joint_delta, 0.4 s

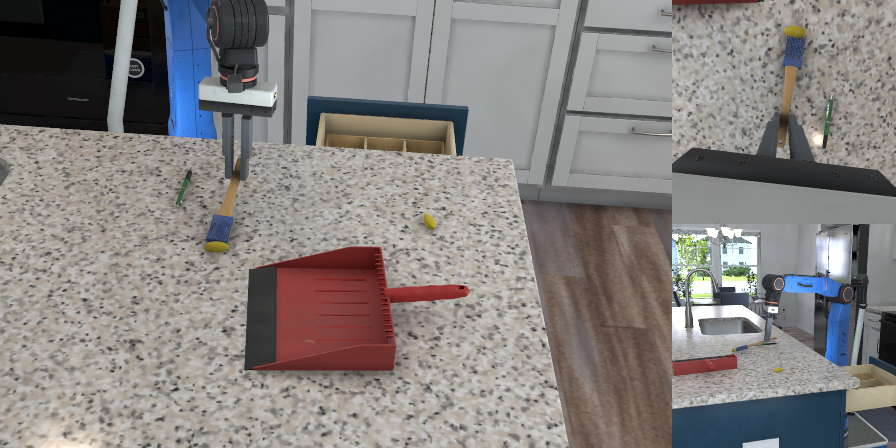R joints 68 -8 95 -3 87 26, 437 -520 971, -1 -12 -99, -100 8 0, 16. Camera 660 -1980 1849, -2 83 -56, 100 6 5

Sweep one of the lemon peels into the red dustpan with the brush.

R501501499500499500484
